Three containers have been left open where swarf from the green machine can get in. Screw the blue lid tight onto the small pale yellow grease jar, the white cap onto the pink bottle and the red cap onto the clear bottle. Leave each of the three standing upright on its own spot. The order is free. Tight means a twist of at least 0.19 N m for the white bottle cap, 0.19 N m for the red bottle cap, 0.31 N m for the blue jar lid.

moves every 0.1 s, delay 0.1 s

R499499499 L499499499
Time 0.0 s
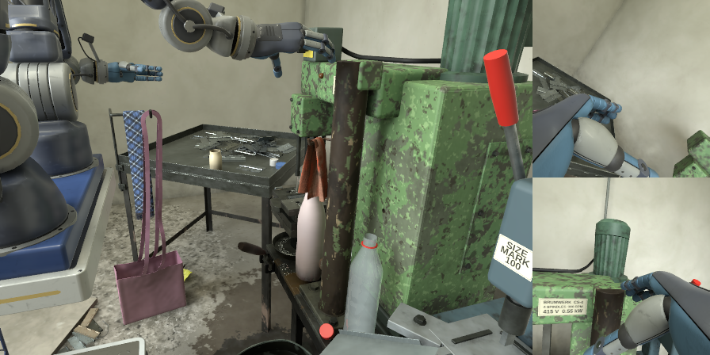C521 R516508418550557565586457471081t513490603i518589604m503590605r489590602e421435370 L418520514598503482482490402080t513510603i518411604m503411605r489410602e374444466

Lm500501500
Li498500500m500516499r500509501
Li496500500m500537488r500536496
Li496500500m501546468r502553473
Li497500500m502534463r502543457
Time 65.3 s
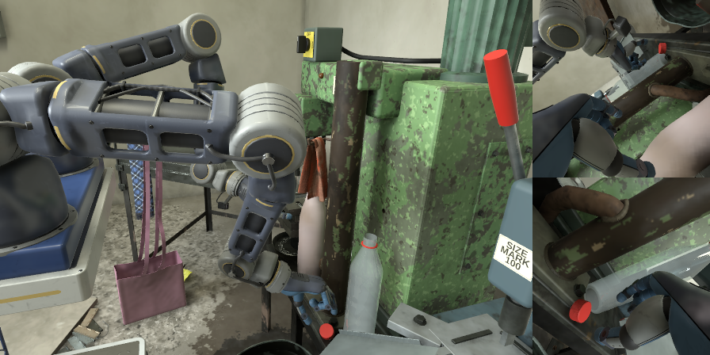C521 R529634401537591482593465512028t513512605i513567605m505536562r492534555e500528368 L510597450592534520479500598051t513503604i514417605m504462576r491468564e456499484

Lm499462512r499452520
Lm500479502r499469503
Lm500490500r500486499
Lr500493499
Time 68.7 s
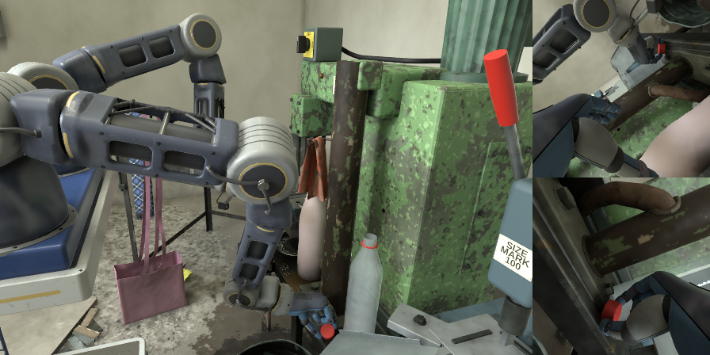C521 R532645402547586482587458528013t513522605i512559605m505536555r492534549e499538373 L511597448592534521478499598080t513511603i518411604m503411606r490410602e458501482

R486457485498486498500e505459485 L506512468501495499500
R488454484497479497500e503452484 L506512468501495499500
R494458486497475496500r500501499e500456485 L506511472501495498500
R499464488497474496500e498460485 L506510476501496498500
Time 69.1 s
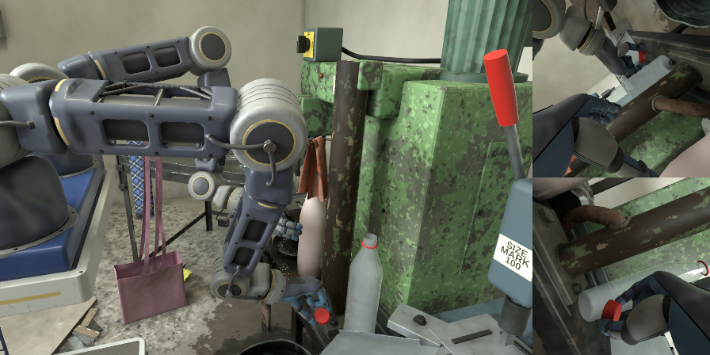C521 R527627397553584491576457549013t513522605i512559605m505537553r492535548e500519366 L514603435591532528471499596080t513511603i518411604m503411606r490410602e465510475

R502469490496474496500 L505509477501496498500
R503470491495474495500 L505508479501496498500
R503471492495474494500 L506507480501497498500
R504473493495474494500 L506507480501497498500
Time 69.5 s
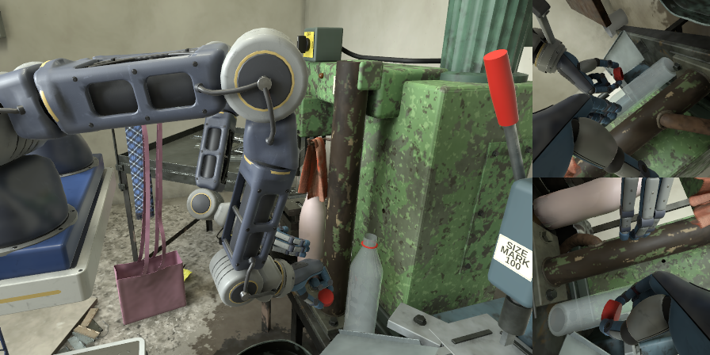C521 R529614393559580508548457576013t513522605i512559605m505537553r492536547e498504362 L516607426590529534465498594080t513511603i518411604m503411606r490410602e470518468

R505474494495474495500 L506507480501497498500
R505474495495474495500 L506506480501497498500
R504475497495474494500 L507505480501497498500
R504477498494474494500 L508504479501497498500
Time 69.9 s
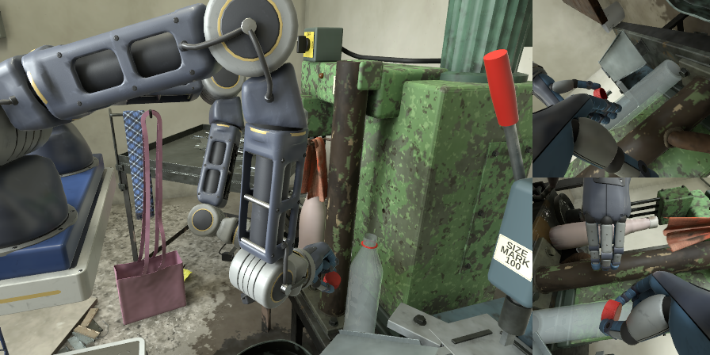C521 R531603391559576525512461591013t513522605i512559605m505537553r492536547e495494360 L519610417589526538461498592080t513511603i518411604m503411606r490410602e474524460

R505478499493474494500 L508504479501497498500
R505479500493474494500 L509502478500497498500e505513484
R505480502493475493500 L510501478500497498500e504514485
R505480503493475493500 L511500478501496498500
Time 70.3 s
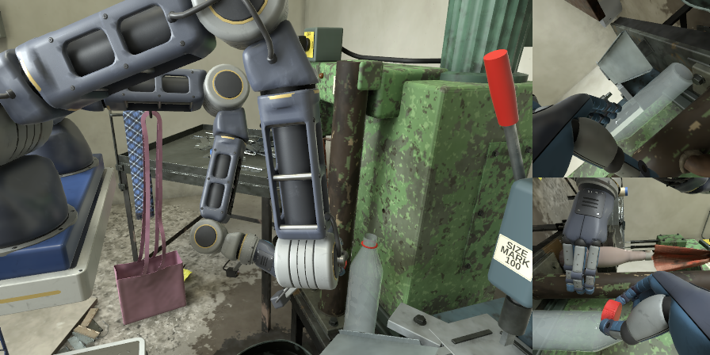C521 R533593391554574539473472592013t513522605i512559605m505537553r492536547e492488363 L523612408588523543457498590080t513511603i518411604m503411606r490410602e476529453

R506481504493475494500 L511500478501496498500
R507482505492475494500t500523492 L512500479500497498500
R508484506492475493500 L513500480500496498500
R509485506493477493500 L513499481501496498500
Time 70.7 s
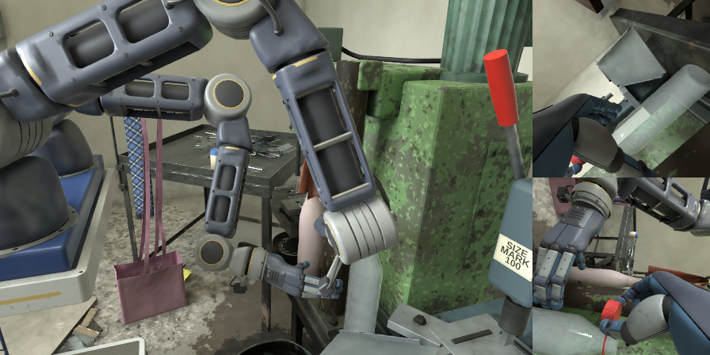C521 R536586394544575549438486577013t512522605i512559605m505537553r492536547e491485368 L529612399586520548452499587080t513511603i518411604m503411606r490410602e478533444

R510488506494479494500 L513498483501497498500
R509491505495484495500 L510499487500497498500
R506493505496488497500t503522492 L507499491e500507493
R503495503497493498500 L504499495500499499500e500504497
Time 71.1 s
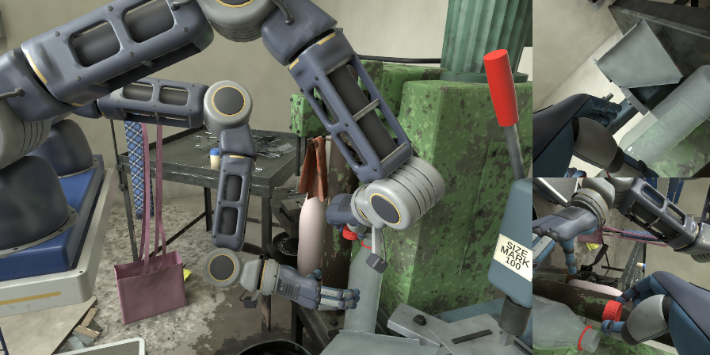C521 R540581396536576554418498558013t511522604i512559605m505537553r492536547e491487372 L534612392584518552447500585080t513511603i518411604m503411606r490410602e479536438

Le500501499
hold
R500498500 L499498500
hold
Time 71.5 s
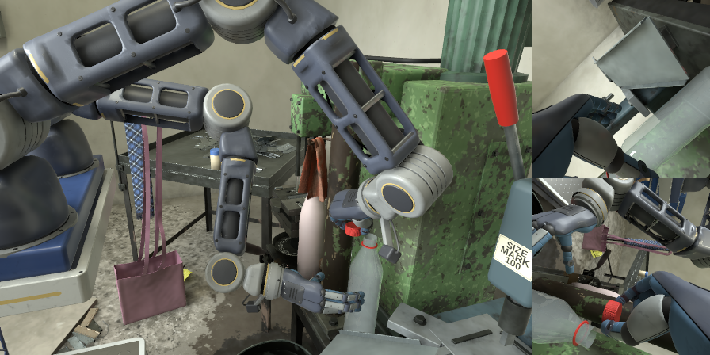C521 R540581396535577554416500554013t511522604i512559605m505537553r492536547e491487373 L534612392583517553447500585080t513511603i518411604m503411606r490410602e479536438

L504499502
L511499506
Rt504523492 L519500512
L525500516e499499509
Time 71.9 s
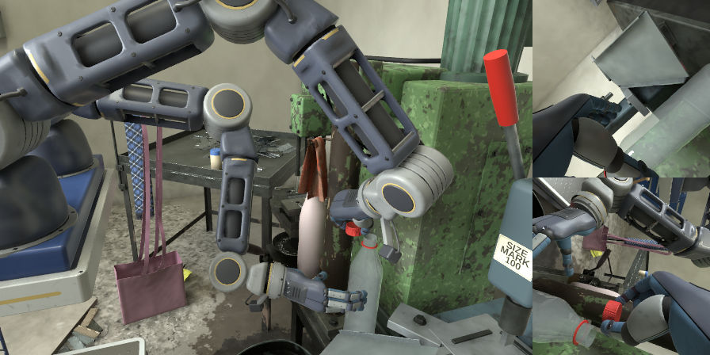C521 R541581396535577554416500554013t511522604i512559605m505537553r492536547e491487373 L538612393583517553447500585080t513511603i518411604m503411606r490410602e479536439

L527499517e499500509
L524498516e499499507
L519498513e499500506
L514499509
